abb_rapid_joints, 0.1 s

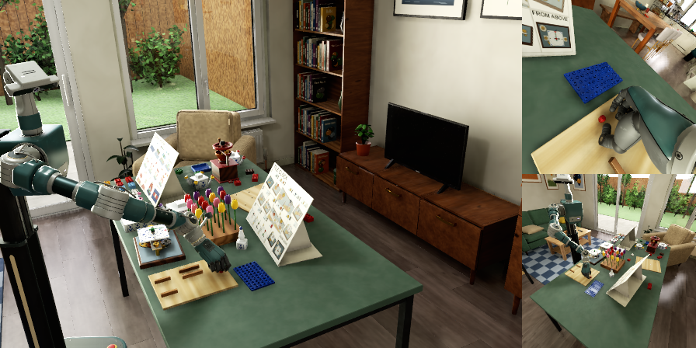R joints 76 16 -118 62 45 -51 115, 686 -81 788, 9 16 -98, 82 -57 -1, 14, tips 17 27 107, 17 68 108, 6 44 74, -10 40 66, -21 39 59. Torso joints 751. Base. Camera 899 -1566 1787, -3 92 -38, 100 1 -4
MoveAbsJ [75.6,16.5,-117.6,61.5,45.3,-51.3,115.2], vmax, fine, tool0;
g_MoveTo 13.9;
Set_thumb [17.2,26.7,106.6];
Set_index [17.1,67.7,108.1];
Set_middle [5.8,43.5,74.2];
Set_ring [-9.7,40.4,65.6];
Set_little [-21.3,38.5,59.2];
Set_torso [751.2];
Set_base [0.0,0.0,0.0];

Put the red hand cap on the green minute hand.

MoveAbsJ [73.5,13.9,-118.2,56.7,45.3,-49.3,115.2], vmax, fine, tool0;
Set_thumb [17.2,26.6,106.6];
Set_index [16.8,67.6,108.0];
Set_middle [5.7,43.6,74.3];
Set_ring [-10.1,40.4,65.2];
Set_little [-20.5,38.7,58.7];
Set_base [-0.1,0.1,0.0];
